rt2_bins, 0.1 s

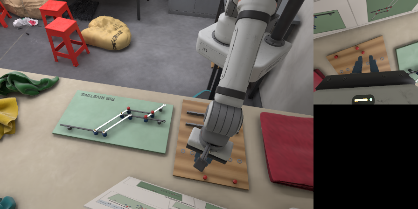R 586 311 69, 0 -1 -100, 41 -91 1, 20. Base. Camera 869 408 650, -42 -47 -77, -76 65 2

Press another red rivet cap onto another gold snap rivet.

0 128 130 123 128 128 128 208 128 128 128
